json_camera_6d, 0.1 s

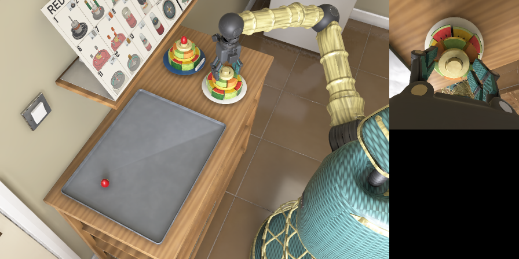R 124 -232 1432, -1 54 84, 93 -30 20, 78. Camera 2036, 1 -54 -84
{"arm": {"position": [0.124, -0.232, 1.432], "rotation": [-0.366, -0.782, 0.504, 0.931, -0.305, 0.203], "gripper": 0.078}}

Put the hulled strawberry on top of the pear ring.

{"arm": {"position": [0.124, -0.232, 1.430], "rotation": [-0.366, -0.783, 0.503, 0.930, -0.305, 0.203], "gripper": 0.078}}
